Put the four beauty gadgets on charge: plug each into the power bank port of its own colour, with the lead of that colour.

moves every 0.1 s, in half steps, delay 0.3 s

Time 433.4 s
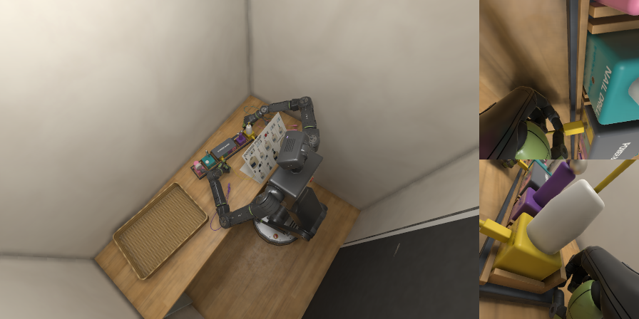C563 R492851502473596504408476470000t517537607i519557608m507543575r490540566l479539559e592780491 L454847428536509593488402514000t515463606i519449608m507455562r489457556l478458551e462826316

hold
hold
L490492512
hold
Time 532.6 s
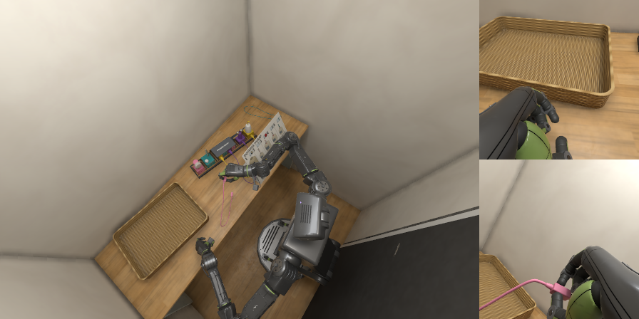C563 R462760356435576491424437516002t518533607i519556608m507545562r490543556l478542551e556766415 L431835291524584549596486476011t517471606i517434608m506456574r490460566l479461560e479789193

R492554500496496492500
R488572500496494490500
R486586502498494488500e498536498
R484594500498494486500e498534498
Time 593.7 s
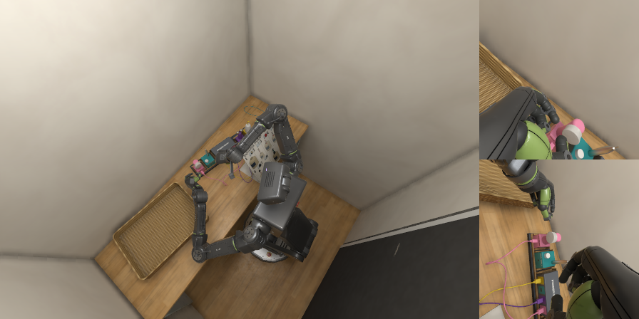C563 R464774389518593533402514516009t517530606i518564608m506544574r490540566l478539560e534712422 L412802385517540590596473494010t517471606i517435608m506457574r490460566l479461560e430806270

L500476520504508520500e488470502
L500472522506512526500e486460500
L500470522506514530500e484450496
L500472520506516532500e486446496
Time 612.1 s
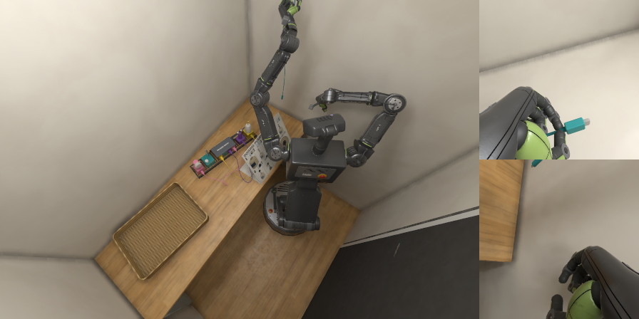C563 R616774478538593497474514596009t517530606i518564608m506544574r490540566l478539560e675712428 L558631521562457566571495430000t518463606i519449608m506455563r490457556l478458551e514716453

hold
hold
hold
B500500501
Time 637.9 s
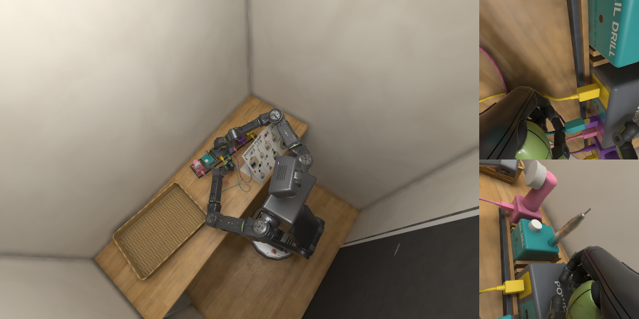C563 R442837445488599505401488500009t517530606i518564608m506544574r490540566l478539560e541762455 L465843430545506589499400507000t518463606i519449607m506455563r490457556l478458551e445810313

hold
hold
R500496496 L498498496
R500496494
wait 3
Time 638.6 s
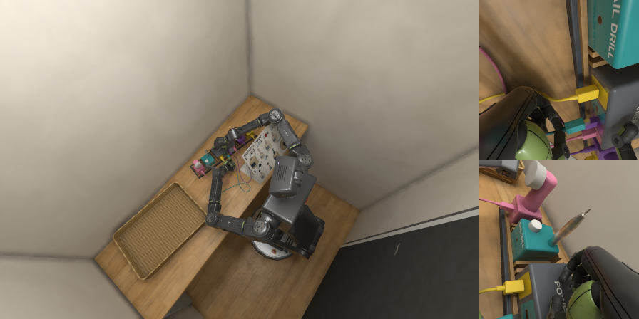C563 R442836445488599505401488500009t517530606i518564608m506544574r490540566l478539560e541762455 L465843430545506589499400507000t518463606i519449607m506455563r490457556l478458551e445810313

R502500498 L498500500500502500500
R502502498 L496502502500502498500
R500506498 L494508508500502498500
R500508498 L490512510498504498500
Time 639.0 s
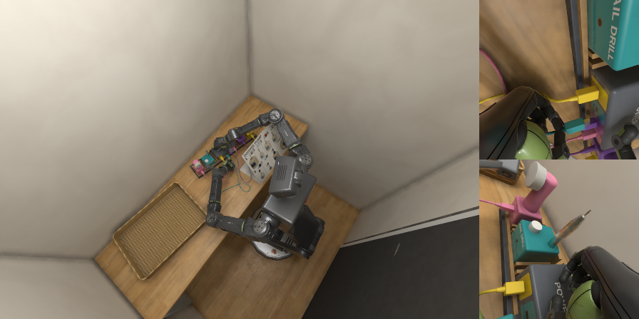C563 R442836445488599505401488500009t517530606i518564608m506544574r490540566l478539560e540762454 L464844430545506589499400507000t518463606i519449607m506455563r490457556l478458551e445810313

R502506496 L492510508498504496500
R502504498 L494506504
L500502502
hold
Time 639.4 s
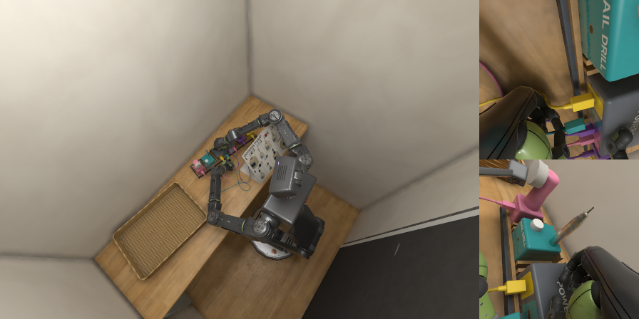C563 R441838445488599505401488500009t517530606i518564608m506544574r490540566l478539560e540763454 L462846432547506588497400508000t518463606i519449607m506455563r490457556l478458551e446811316

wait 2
R502500496 L500498496
R502502496 L498498498500500498500
L498498500
R502504498 L498498502
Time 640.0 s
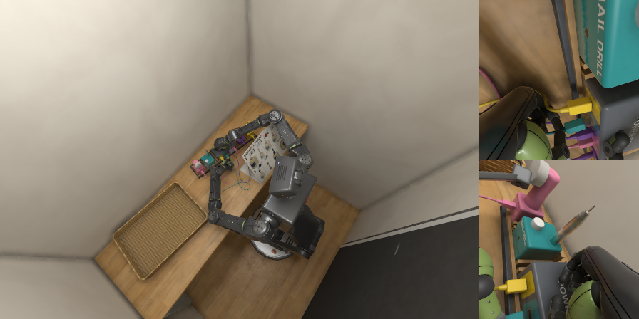C563 R441838445488599505401488500009t517530606i518564608m506544574r490540566l478539560e540763455 L462847433547506588496400509000t518463606i519449607m506455563r490457556l478458551e447811317

Rt501499501 L496498502
R502504498 L496496502
R502506498t501499502 L496496502
L496496504
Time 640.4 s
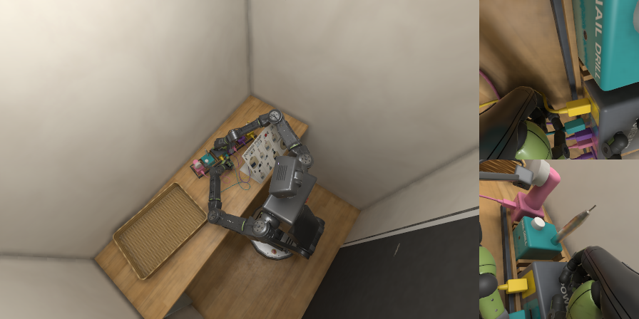C563 R442839445488599505401488500008t517531605i518564608m506544574r490540566l478539560e540763455 L461847433547506588496400509000t518463606i519449607m506455563r490457556l478458551e447811318

Rt501498502
Rt501498502
Rt501497503
hold
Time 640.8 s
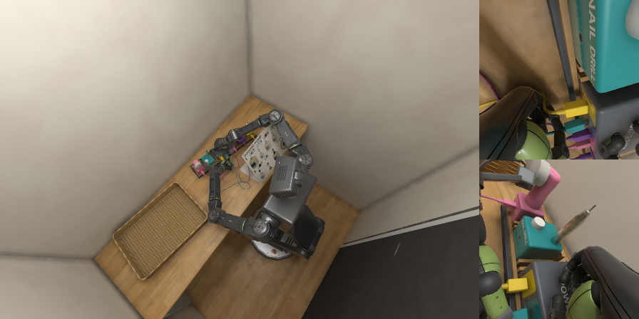C563 R442839445488599505401488500007t517531605i518564608m506544574r490540566l478539560e540763455 L461847434547506588495401509000t517463606i519449607m506455563r490457556l478458551e448811319

R500508498
R502512498t501497503 L496498504
R502518498t501497503 L492496506
R504522500 L490496508
R504524500t502496503 L488496510
R502524500
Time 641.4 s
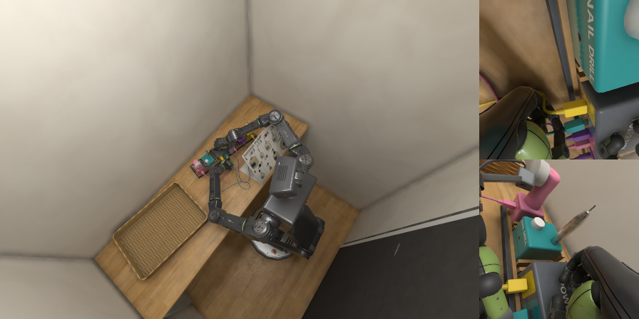C563 R442839445488599506401488500008t517531606i518564608m506544574r490540566l478539560e540763454 L461847434547506588495401509000t517463606i519449607m506455563r490457556l478458551e448811319

Rt502495505
Rt502495505
Rt502494506
hold
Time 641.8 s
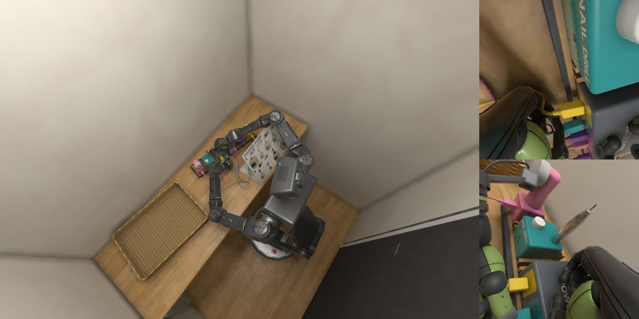C563 R442839445488599506401488500007t517532604i518564608m506544574r490540566l478539560e540764454 L460847435548506588495401509000t516463606i519449607m506455563r490457556l478458551e448811320

R502524500 L488494510
R502526500t502493506 L486494514
R502528500t503493506 L484494516
Rt503493507 L484494514
R504530500t503492507 L486494512
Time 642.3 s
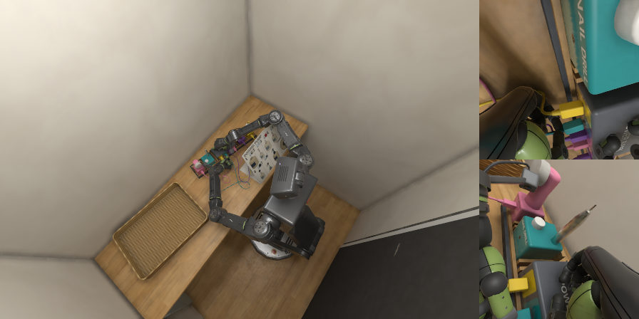C563 R442839445488599505401488500007t517531605i518564608m506544574r490540566l478539560e540764454 L460847435548506588495401509000t516463606i519449608m506455563r490457556l478458551e448811321

hold
hold
L490494508
R502530500t503491507 L492494506
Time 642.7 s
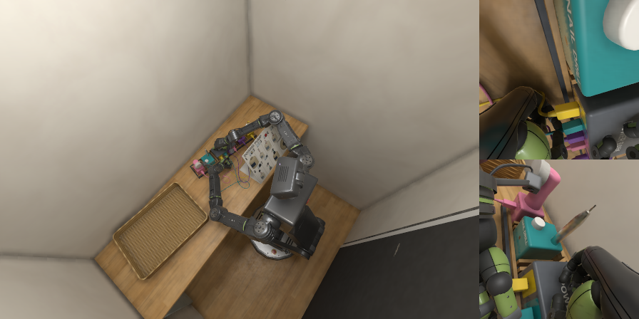C563 R442839445488599506401488500007t517532605i518564608m506544574r490540566l478539560e540764454 L459847436548506588495401509000t515463605i519448607m506455563r490457556l478458551e449811322

R502524500 L494496504
R500516498t503490506 L496496502
R500506498 L500496498
R502498496t503491505e498492498 L504496494
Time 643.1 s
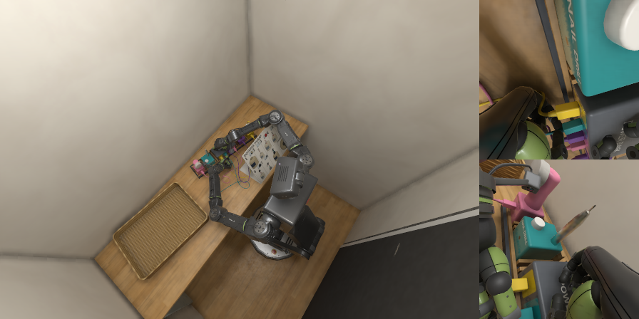C563 R442839445488599505401488500007t517531606i518564608m506544574r490540566l478539560e540764454 L459847436547506588495401509000t515463605i519448607m506455563r490457556l478458551e449811322

R504496496 L504496492
Rt502495502
Lt503487493i503513492r500499500
Rt500498500 Lt503486492i503513491
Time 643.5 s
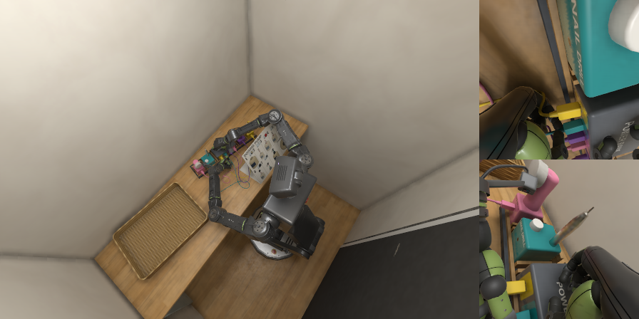C563 R441838445489599505401489500012t519527609i518564608m506544574r490540566l478539560e539763454 L459847436547506588495401509000t516463606i519449607m506455563r490457556l478458551e448811320

Rt500499499 L502496496i503514491
Rt499500499 L500496500t502490494i502508494m500500502r500501502l500501501
Rt499501499 L498496502t502500498i500496498m500500504r500503504l501502505
Rt498502499 Lt501506502i498488500m500502508r500503510l501503506
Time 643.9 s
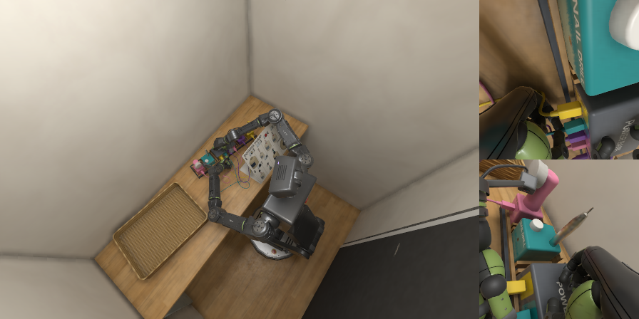C563 R441838445489599505401489500013t520525609i518564608m506544574r490540566l478539560e540762454 L460847435547506588495400509000t517463606i519449608m506455563r490457556l478458551e448811320

Rt498502498 Lt501508503i498488501m500501509l501502506
Rt499503499 L500498492t500507501i498490501m500500506r500500505
L500498482t500503499i499493500m500500502
L502498468t500500499i499495500m500500501l500500502
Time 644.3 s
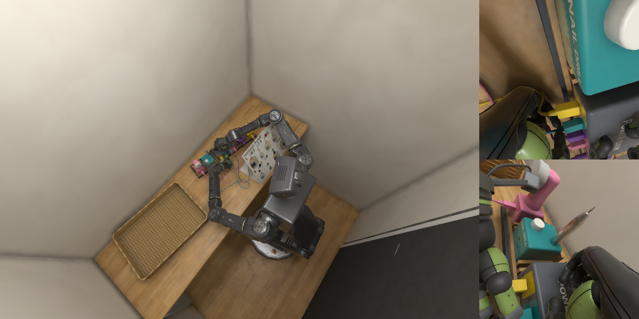C563 R442838445489599505401488500011t518527607i518564608m506544574r490540566l478539560e540762454 L459846436547506588495400509002t517466606i518441607m507457569r490460563l478461556e448811320

L502498454500500502500
L500494448504502508500i500498501
L500490450508504516500e480492448
L500486464512504526500i500500501
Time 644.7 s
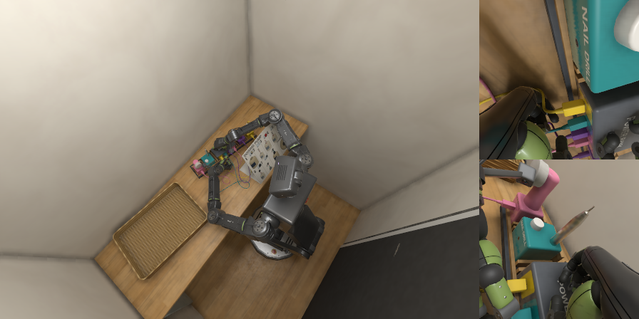C563 R442838445488599505401488500009t518530607i518564608m506544574r490540566l478539560e540762454 L460845432547506588496400509010t517470606i517434607m507457574r490460566l478461559e447811317

L498484478516506532500i500501500
L500484486518506534500i500503500
L498484488518506536500
L500484486518506536500
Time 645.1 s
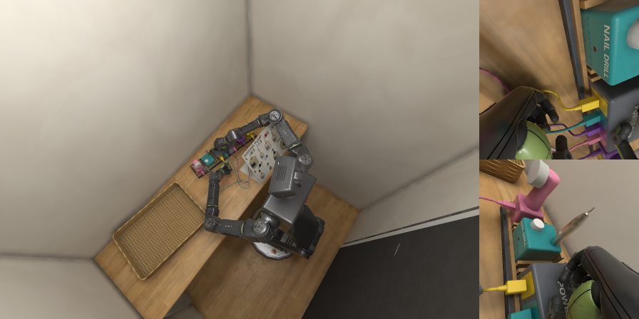C563 R441838445488599505401488500009t518530607i518564608m506544574r490540566l478539560e540762454 L459843424548507587511401502010t517470606i517433608m507457574r490460566l478461560e443809307

L498484486518506534500
L500486486518506534500
L498486486518506534500
L498484486518508534500
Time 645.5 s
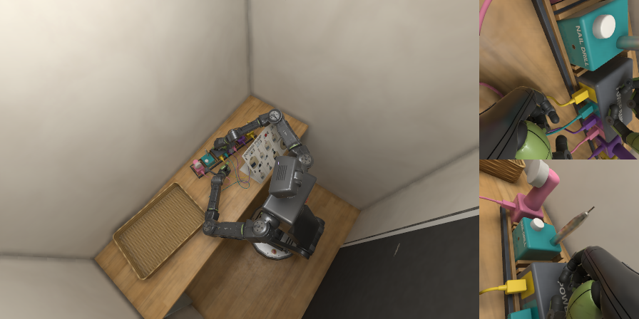C563 R441838445488599505401488500009t518530607i518564608m506544574r490540566l478539560e540762454 L459841421550509586536407488009t517470606i517435608m507457574r490460566l478461560e441809301

L498484486518508534500
L498486486518510534500e500500480
L496486486520512532500
L494484486520516530500
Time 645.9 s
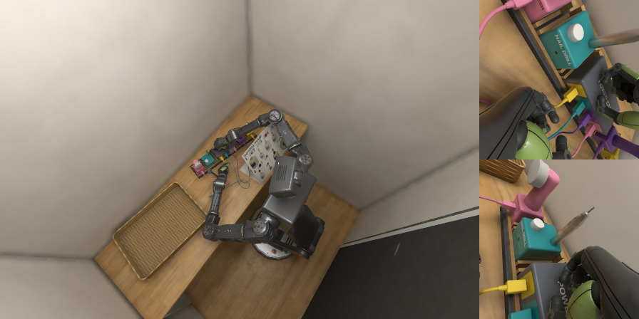C563 R441838445488599505401488500009t518530607i518564608m506544574r490540566l478539560e540762454 L458838418553510584557422474009t517470606i517435608m507457574r490460566l478461560e442810296

L494490484520518528500
L494486484522518528500
R502498498 L494488482520518528500
L494486484520518528500
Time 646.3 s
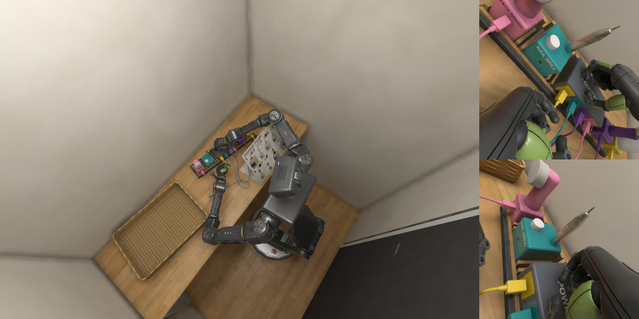C563 R441838445488599505401488500009t518530607i518564608m506544574r490540566l478539560e540762454 L457835416558512580570442458009t517470606i517435608m507457574r490460566l478461560e441810291

L494486484520518528500
L496486484520520528500
L494486484520520528500
L494486484520518528500
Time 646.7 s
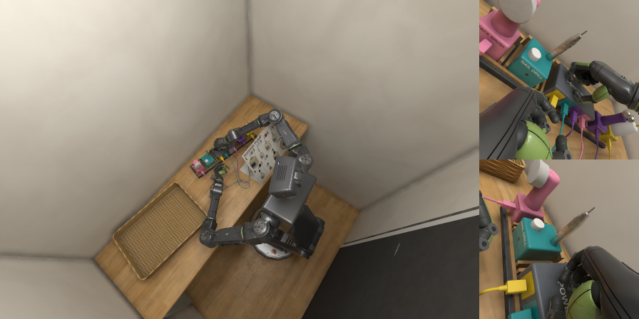C563 R441838445488599506401488500009t518530607i518564608m506544574r490540566l478539560e540762454 L456833412566513574573465441009t517470606i517435608m507457574r490460566l478461560e439805288

L496486484520518528500
L498486484520520528500e494482504
L496488482520522528500
L496490476518522528500
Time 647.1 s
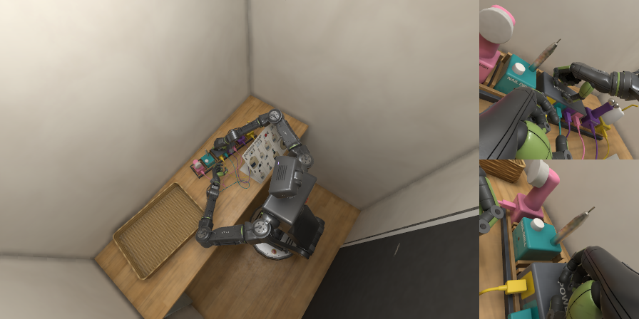C563 R441838445488599505401488500009t518530607i518564608m506544574r490540566l478539560e540762454 L455831409573517566568490428009t517470606i517435608m507457574r490460566l478461560e436796288

L496488472516524528500
L498490466512524528500
L498492464510526526500
L498492462510528526500
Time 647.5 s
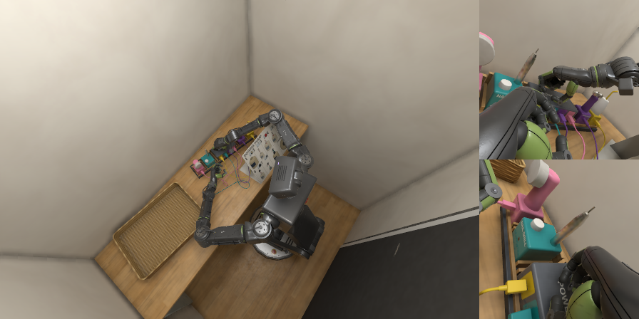C563 R441838445488599505401488500009t518530607i518564608m506544574r490540566l478539560e540762454 L454829404578525557556514418009t517470606i517435608m507457574r490460566l478461560e435792288

L498492460510528528500
L498494460510528528500
L500494460510528526500
L500492462510528526500
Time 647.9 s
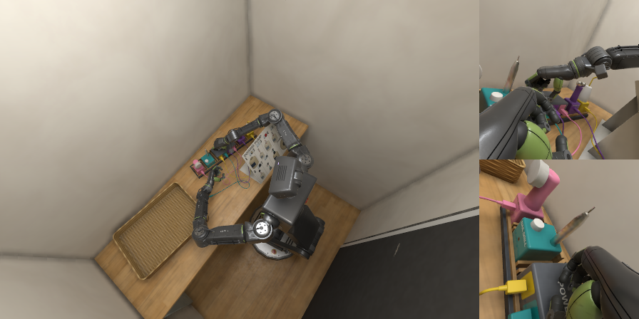C563 R441838445488599506401488500009t518530607i518564608m506544574r490540566l478539560e540762454 L453828396582537544534530411009t517470606i517435608m507457574r490460566l478461560e433786288

L500492464510528526500
L498494468510528524500
L498498472510530522500
L498500480510532520500
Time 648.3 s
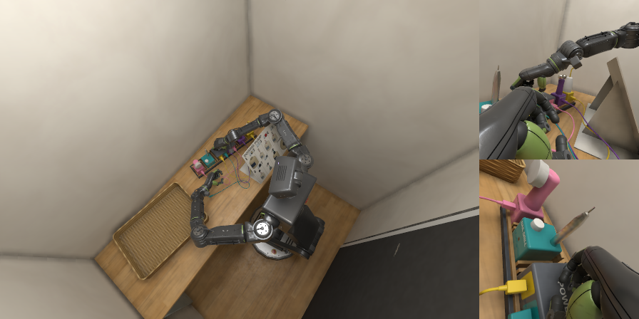C563 R441838445488599506401488500009t518530607i518564608m506544574r490540566l478539560e540762454 L452827387581550530508541409009t517470606i517435608m507457574r490460566l478461560e433781287

L498502488512534520500
L498502492512534518500
L500502494510534516500
L500502494510534516500
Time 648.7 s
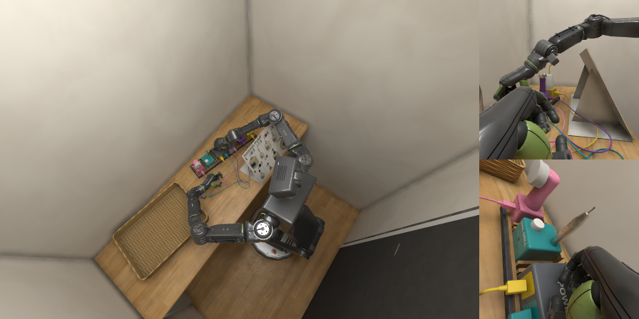C563 R441838445488599506401488500009t518530607i518564608m506544574r490540566l478539560e540762454 L451828381577561517481548414009t517470606i517435608m507457574r490460566l478461560e433779290

L498502494512534516500
L498504494512534516500
L500504494510534516500
L500502492510536516500
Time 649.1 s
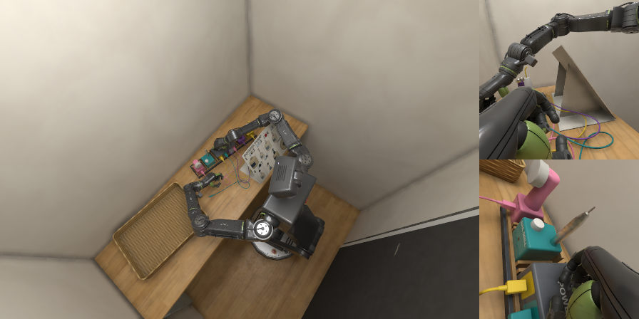C563 R441838445488599506401488500009t518530607i518564608m506544574r490540566l478539560e540762454 L450829379571570504454551427009t517470606i517435608m507457574r490460566l478461560e433779300

L498502492510536516500
L498504494512534516500
L500504492512534516500
L500502492510534516500
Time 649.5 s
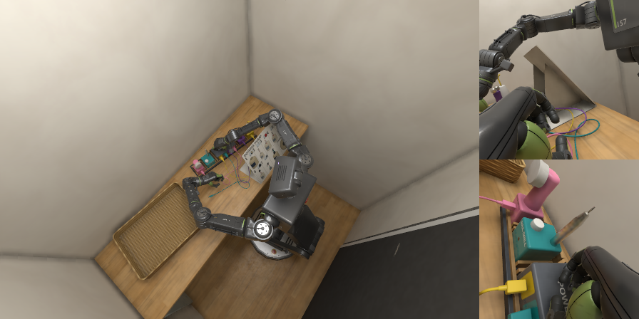C563 R441838445488599506401488500009t518530607i518564608m506544574r490540566l478539560e540762454 L449831378562578493432549446009t517470606i517435608m507457574r490460566l478461560e435779310

L498502492510534518500
L500502490512534518500e512482536
L500504490512534516500e512484534
L500504490510534516500
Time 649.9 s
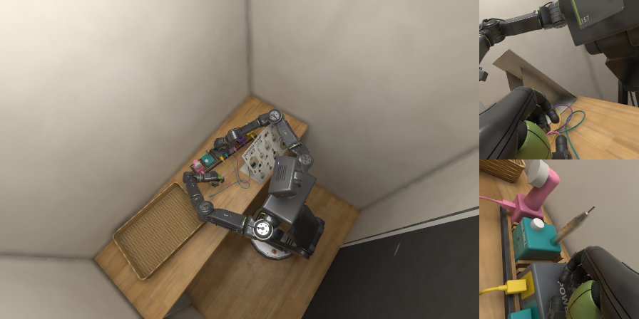C563 R441838445488599506401488500009t518530607i518564608m506544574r490540566l478539560e540762454 L448832376550586485415544469009t517470606i517435608m507457574r490460566l478461560e437778318

L500506490510534516500
L500500490512534516500
L500504488512534516500
L498504488512534516500
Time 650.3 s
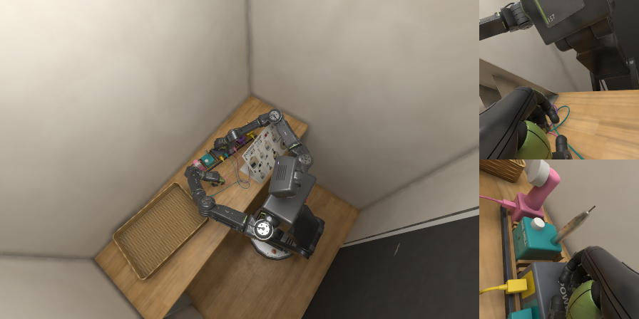C563 R441838445488599505401488500009t518530607i518564608m506544574r490540566l478539560e540762454 L447834375534592482406534496009t517470606i517435608m507457574r490460566l478461560e439775323

L498504490510534516500
L500502492510530514500
L502502492508524512500
L500500492506516508500
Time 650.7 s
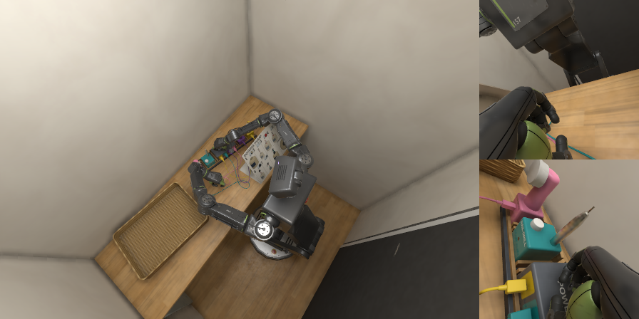C563 R441838445488599505401488500009t518530607i518564608m506544574r490540566l478539560e540762454 L445835373519597484405522522009t517470606i517435608m507457574r490460566l478461560e440770325

L500500494504510506500
hold
hold
hold
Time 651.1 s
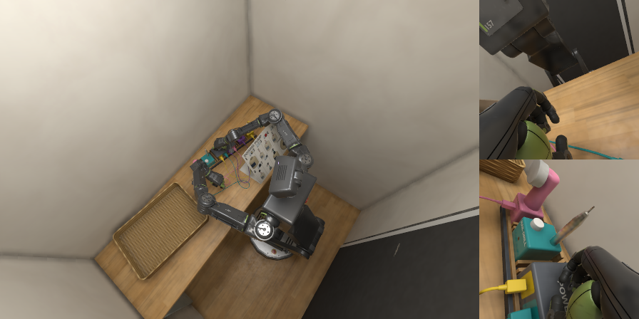C563 R442838445488599505401488500009t518530607i518564608m506544574r490540566l478539560e540762454 L445836372509599487409513538009t517470606i517435608m507457574r490460566l478461560e440767325

L500500498500502500500
L500504496500506502500
L498508494498514504500
L494512492498520504500
L490518492498526506500
